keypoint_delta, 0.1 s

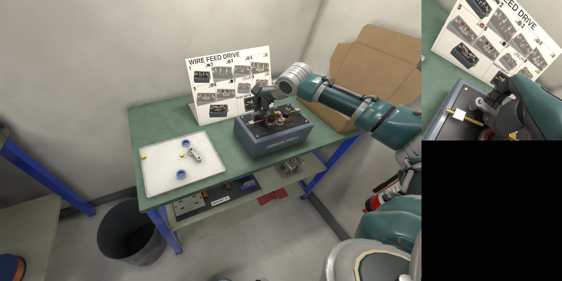R 193 447 557, 1 100 1, -25 -1 97, 9, tips 15 33 123, 24 57 126, 5 57 124, -10 43 56, -22 41 51. Camera 1442, 0 74 67, 100 0 0

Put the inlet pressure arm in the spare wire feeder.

R500506500497500508502500490t502519493i498489496m500491496r500500500l501499500
